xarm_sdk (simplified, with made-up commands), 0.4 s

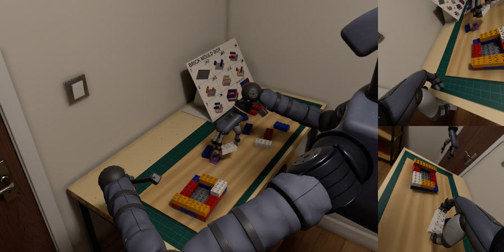R 528 -98 90, 0 0 -100, 37 93 0, 58, tips 15 11 124, 24 83 125, 6 83 125, -10 41 56, -22 41 51. L 560 341 106, 0 0 -100, -76 65 0, 42, tips 15 -18 124, 23 -75 125, 7 -75 125, -10 -40 66, -21 -39 60. Camera -77 727 852, 58 -60 -55, -73 -68 -4
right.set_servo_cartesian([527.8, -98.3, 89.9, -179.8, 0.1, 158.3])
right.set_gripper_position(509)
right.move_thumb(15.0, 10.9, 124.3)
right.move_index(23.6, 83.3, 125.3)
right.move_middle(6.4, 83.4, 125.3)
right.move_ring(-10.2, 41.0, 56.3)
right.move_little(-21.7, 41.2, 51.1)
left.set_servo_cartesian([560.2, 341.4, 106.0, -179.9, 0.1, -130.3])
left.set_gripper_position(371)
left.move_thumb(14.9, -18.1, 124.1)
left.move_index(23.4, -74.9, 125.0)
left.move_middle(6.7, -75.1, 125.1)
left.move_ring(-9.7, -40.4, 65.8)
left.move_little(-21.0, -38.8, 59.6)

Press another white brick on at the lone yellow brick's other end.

right.set_servo_cartesian([535.2, 31.5, 90.8, -180.0, 0.0, 181.6])
right.set_gripper_position(378)
right.move_thumb(17.1, 43.9, 117.6)
right.move_index(22.4, 65.9, 123.3)
right.move_middle(6.0, 66.9, 122.0)
right.move_ring(-10.2, 42.0, 56.0)
right.move_little(-21.4, 41.6, 50.6)
left.set_servo_cartesian([560.2, 341.5, 105.9, -179.9, 0.1, -130.3])
left.set_gripper_position(370)
left.move_thumb(14.8, -18.2, 124.1)
left.move_index(23.4, -75.0, 125.0)
left.move_middle(6.7, -75.6, 124.5)
left.move_ring(-9.7, -40.4, 65.1)
left.move_little(-20.7, -38.8, 59.6)
